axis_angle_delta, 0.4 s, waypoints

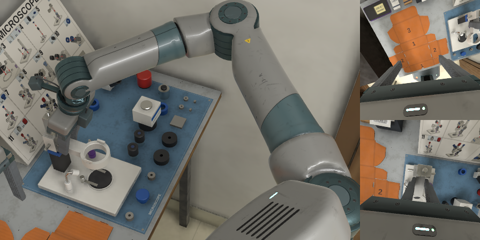R 691 -259 933, 24 4 -97, 18 -98 0, 30. L 589 32 1092, 0 0 -100, 0 -100 0, 128. Base. Camera 31 258 1969, 35 -54 -77, -84 -55 0

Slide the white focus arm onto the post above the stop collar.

right position: 0.0 -0.1 -1.0; rotation: 0.05 0.17 -0.98 0.2; gripper: 0.0
left position: 0.0 0.0 0.0
base: 0.0 0.0 0.0
